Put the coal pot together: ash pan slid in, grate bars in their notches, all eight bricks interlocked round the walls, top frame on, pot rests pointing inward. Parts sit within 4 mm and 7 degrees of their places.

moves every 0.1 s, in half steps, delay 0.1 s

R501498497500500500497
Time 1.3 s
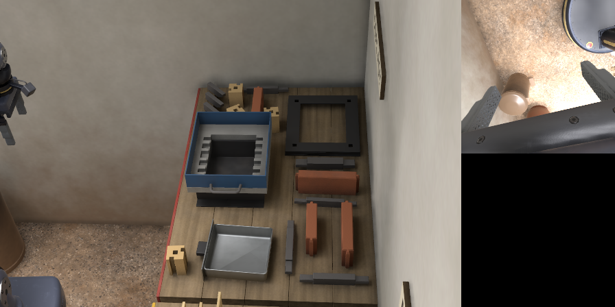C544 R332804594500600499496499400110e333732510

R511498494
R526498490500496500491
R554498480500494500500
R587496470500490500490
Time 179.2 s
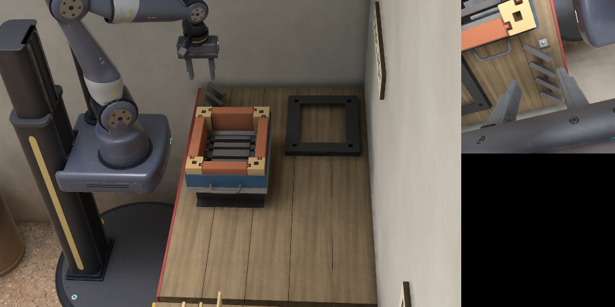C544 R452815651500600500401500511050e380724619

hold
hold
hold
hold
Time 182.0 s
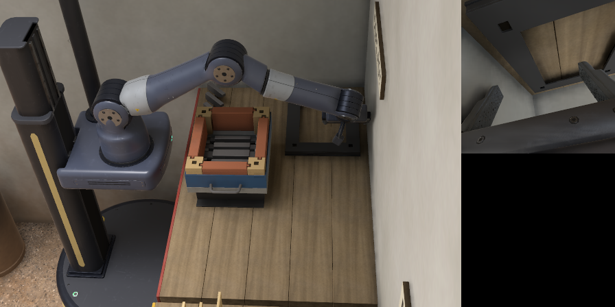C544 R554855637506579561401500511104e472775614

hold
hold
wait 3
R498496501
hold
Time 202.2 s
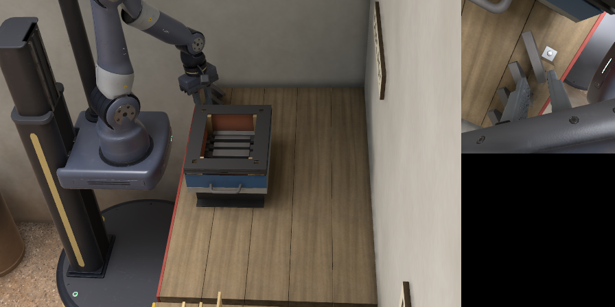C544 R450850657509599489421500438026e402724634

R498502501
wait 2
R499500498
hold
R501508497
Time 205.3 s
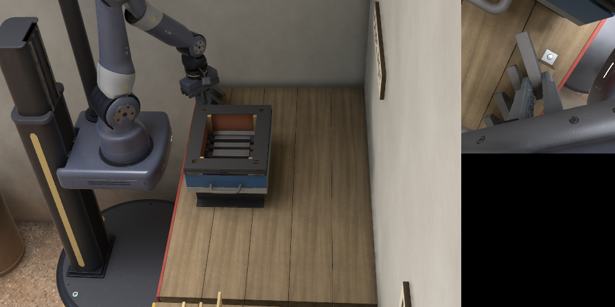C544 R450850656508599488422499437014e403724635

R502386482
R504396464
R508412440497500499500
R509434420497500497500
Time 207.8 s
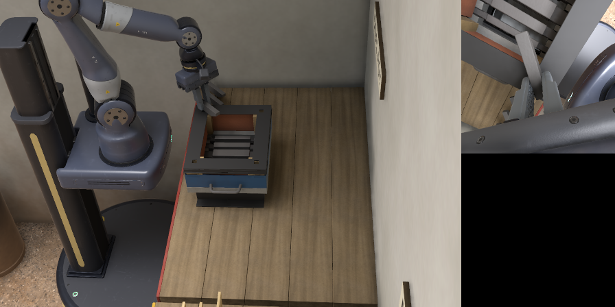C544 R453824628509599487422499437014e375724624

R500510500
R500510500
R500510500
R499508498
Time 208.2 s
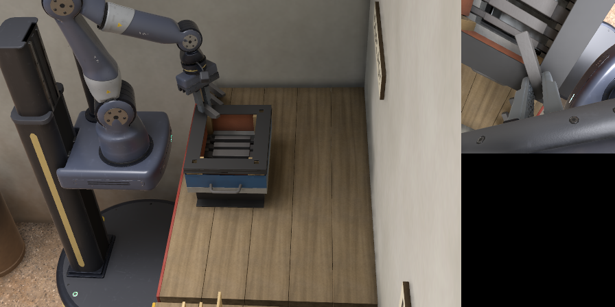C544 R453827628510599487422499437014e376724624

R500498500
hold
hold
hold
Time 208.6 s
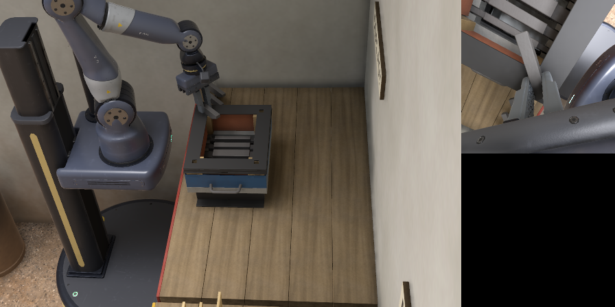C544 R453827628509599487422499437014e377724624

hold
hold
R499500498502500499510
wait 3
R500498500
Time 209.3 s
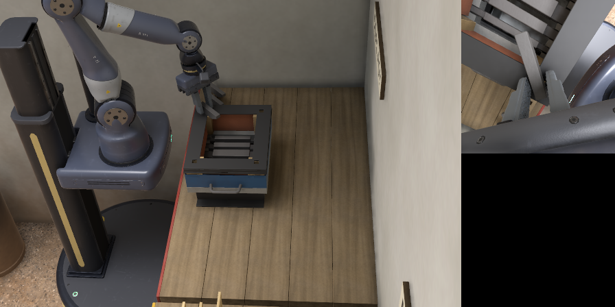C544 R453827628510599487422500437024e376724625

R500486500
R500472500
R500454504
R499444515503500501500
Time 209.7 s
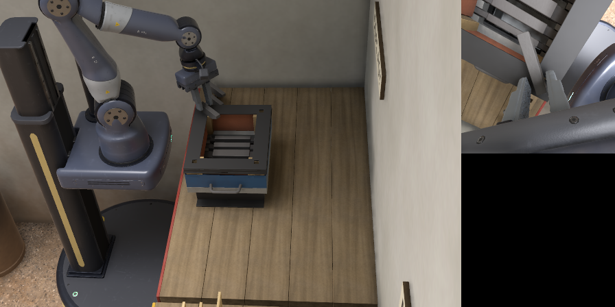C544 R453822629510599487422500437024e374725624

R501470544506500504500
R502512574509500507503
R502552587510500509500
R501574585512500508500
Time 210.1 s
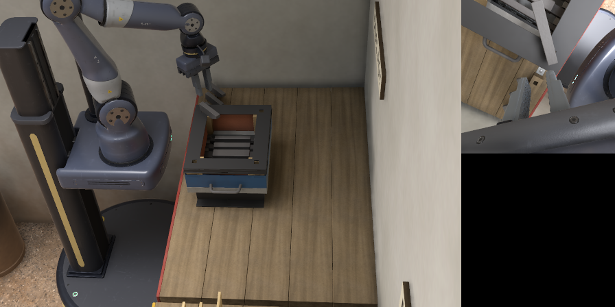C544 R453820640506599492422500437026e375724622

R502590580512500508500
R502594574511500507500
R501592568510500505500
R501586561508502505500
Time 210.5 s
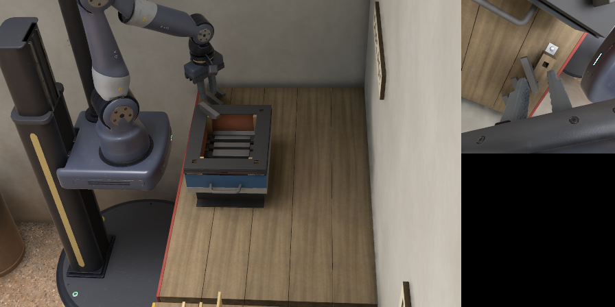C544 R454839658500600499422500437027e395723629

R500564547506502504500
R500540530505500502500
R500518513
hold
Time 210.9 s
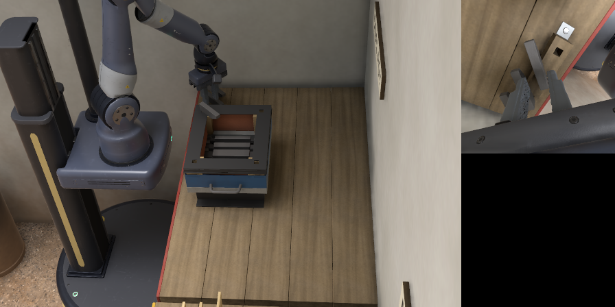C544 R454851667498600503422500438027e409726638

R499500498
hold
R499502498500500500503
R497510499
R497520497500500500504
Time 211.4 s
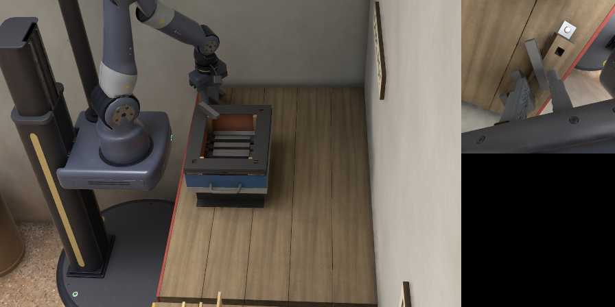C544 R454852667498600503422500438030e410726638

R497532497
R497538497
R497534499498498501500
R497526499
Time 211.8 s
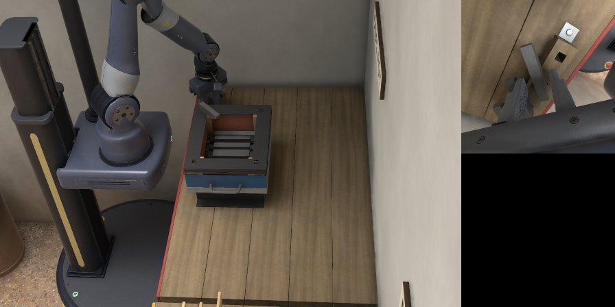C544 R453859666498600503422500438032e415728642

R500514500500500500500
R499504498
hold
R499498498500500500468
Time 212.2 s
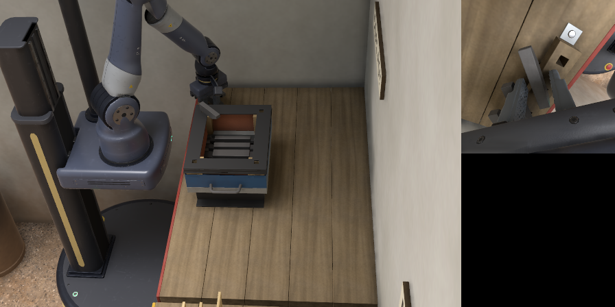C544 R453862666497600502422499437032e419729644

hold
hold
hold
hold
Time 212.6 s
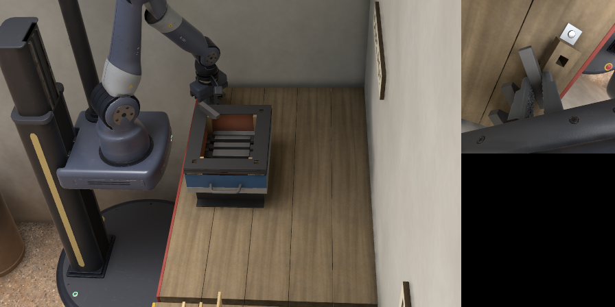C544 R453861666497600502422499437014e419729644

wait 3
R499486498
R499468498
R500442494502498499500
R499420485500492500500
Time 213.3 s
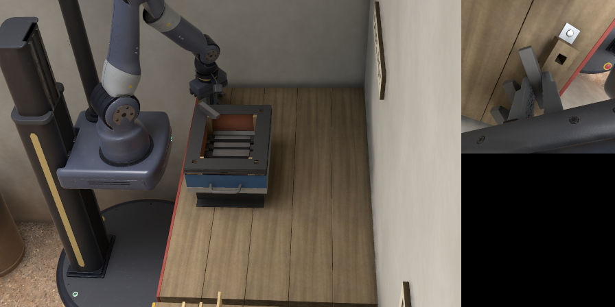C544 R453858666497600502422499437014e416728642

R497408463500480500500
R499408439499470498500
R503408428499464498500
R510408428499460498500
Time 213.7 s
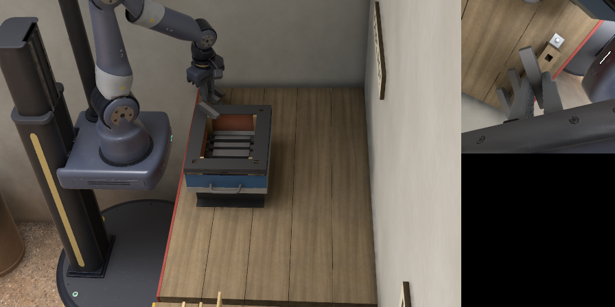C544 R453840659498600502432500427014e398723631

R515408426499458498500
R519410425499458498500
R518418421500458500500
R514430416498456501500
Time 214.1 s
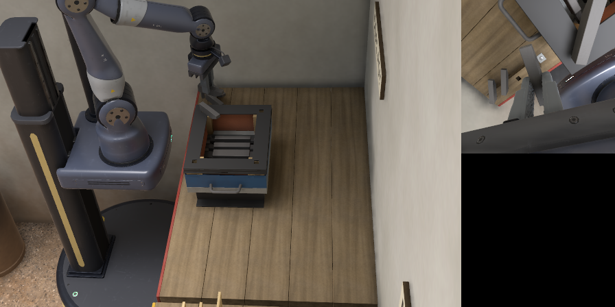C544 R456820643499600502457502410014e383723625

R508456401497452499500
R502484390499448496500
R492502386499444498500
R482512383497440499500
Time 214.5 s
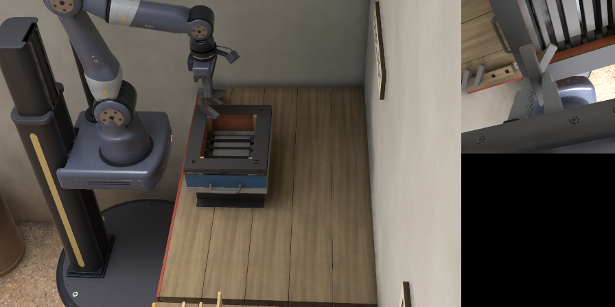C544 R458810623499600502491502400014e378724628

R475518386497438499500
R469520388497438499500
R478520393497440499500
R489520400497446499500
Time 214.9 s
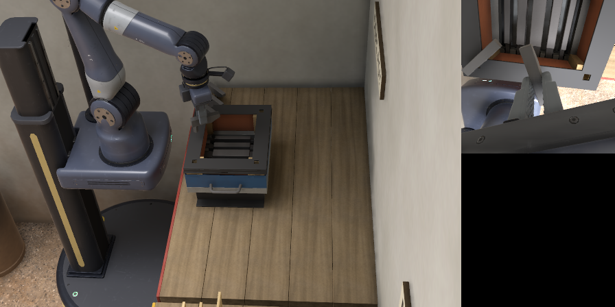C544 R452813598500600502535502407014e381724631

R496520427497462499500
R499518456497476499500
R499512479
hold
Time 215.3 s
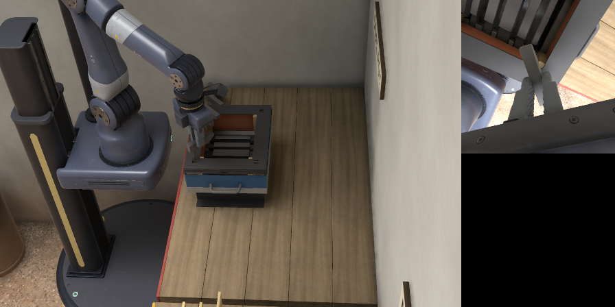C544 R450817583500600501562501421014e388723629

hold
hold
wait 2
R502498499502500499500
R502498499503498497500
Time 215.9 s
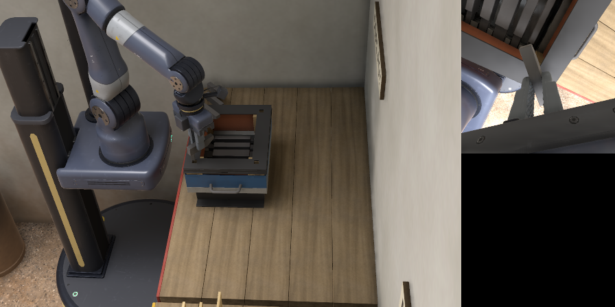C544 R450818582500600501562500422014e389723628

R500500500503498497500
R500500500502500495500
R500504500502500495500
R499508498503500497500
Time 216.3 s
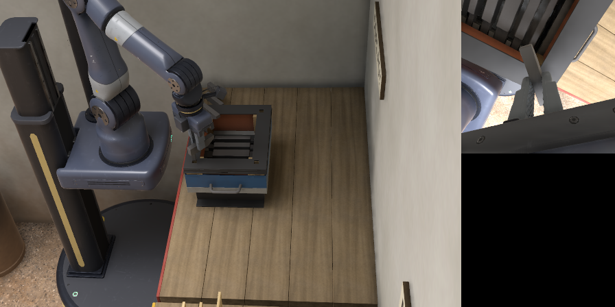C544 R451818582504600503563500422014e389723628

R499510498
R500510500
R500510500
R500510500
